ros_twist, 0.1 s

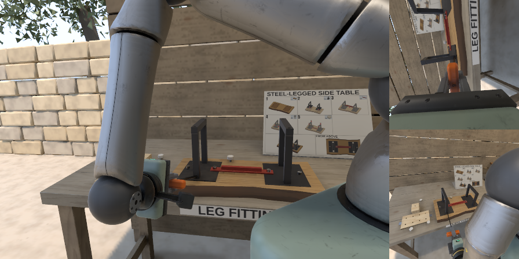R 421 181 106, 66 -68 -32, -22 23 -95, 19. Camera -86 379 355, 86 -45 -22, -47 -88 -4

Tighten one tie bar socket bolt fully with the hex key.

twist: {linear: {x: -0.029, y: -0.028, z: 0.115}, angular: {x: 0.71, y: 0.07, z: -0.13}}
gripper: {position: 0.000}
